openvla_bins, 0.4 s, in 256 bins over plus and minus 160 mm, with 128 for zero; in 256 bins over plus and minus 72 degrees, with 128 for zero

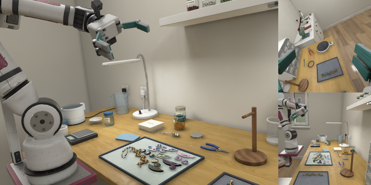R -23 -137 586, 65 43 -63, -74 56 -38, 120. Camera 428, -10 -98 -18

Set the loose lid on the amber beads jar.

166 139 188 152 101 137 255
